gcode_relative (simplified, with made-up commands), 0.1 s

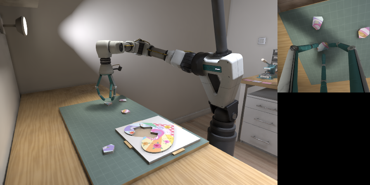R 613 -318 858, 0 0 -100, 57 82 0, 43, tips 0 -28 200, 24 14 199, -24 14 200. Base. Camera 850 628 1169, -40 -87 -28, -90 43 -3

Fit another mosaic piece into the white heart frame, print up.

G91 G1 X0.2 Y0.0 Z-2.8 A0.0 B0.0 C0.0 S43.0
